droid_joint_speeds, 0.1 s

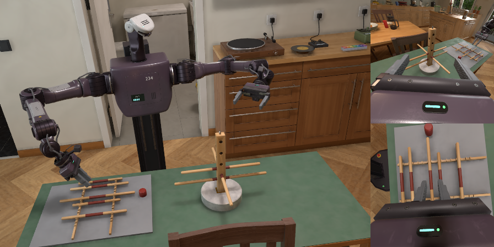R joints 100 69 -104 92 -68 30 -147, 504 -297 876, 7 52 -85, 100 -10 2, 26. L joints 109 120 -93 111 -41 49 -112, 430 427 1080, 70 -68 -23, -69 -72 0, 110. Torso joints 628. Base. Camera 1688 -64 1732, -87 14 -48, 20 98 -7

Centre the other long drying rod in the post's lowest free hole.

[-0.12, 0.12, -0.09, -0.13, 0.05, 0.02, -0.28, 0.76, 0.00, 0.00, 0.00, 0.00, 0.00, 0.00, 0.00, 0.00, 0.000, 0.000, 0.000, 0.00]
